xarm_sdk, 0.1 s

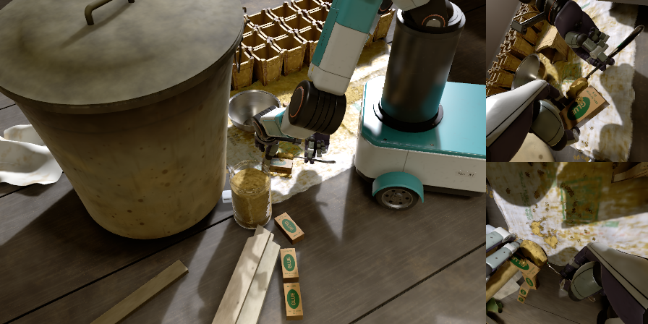R 266 108 76, -3 100 -8, 3 -8 -100, 0, tips 15 41 121, 23 54 121, 6 55 122, -8 29 64, -17 31 56. L 386 147 80, 13 25 -96, -3 97 25, 36, tips 15 -19 122, 24 -71 123, 6 -71 122, -8 -28 65, -16 -31 57. Camera 183 1193 1204, 18 -67 -72, -98 -22 -4
right.set_servo_cartesian([266.0, 107.9, 76.5, -94.5, -1.7, 1.8])
right.set_gripper_position(0)
right.move_thumb(14.8, 41.3, 120.6)
right.move_index(23.2, 53.6, 120.8)
right.move_middle(5.7, 55.3, 122.3)
right.move_ring(-7.9, 29.0, 64.0)
right.move_little(-17.2, 30.9, 56.3)
left.set_servo_cartesian([386.3, 147.2, 80.1, 165.5, 7.5, -179.9])
left.set_gripper_position(333)
left.move_thumb(15.1, -19.4, 121.5)
left.move_index(23.8, -70.7, 123.1)
left.move_middle(6.5, -71.1, 122.5)
left.move_ring(-7.7, -28.2, 65.0)
left.move_little(-16.3, -30.9, 56.7)

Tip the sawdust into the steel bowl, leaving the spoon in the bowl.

right.set_servo_cartesian([264.0, 108.6, 78.3, -93.4, -2.5, 1.8])
right.move_thumb(17.1, 51.1, 116.7)
right.move_index(22.6, 48.3, 119.8)
right.move_middle(5.4, 51.5, 120.1)
right.move_ring(-8.2, 29.2, 63.1)
right.move_little(-17.0, 31.0, 57.4)
left.set_servo_cartesian([384.3, 147.8, 82.6, 165.5, 7.3, -179.9])
left.set_gripper_position(200)
left.move_thumb(16.4, -29.9, 119.5)
left.move_index(22.8, -62.7, 121.9)
left.move_middle(6.3, -66.8, 121.4)
left.move_ring(-7.9, -28.3, 63.2)
left.move_little(-15.7, -31.0, 57.5)
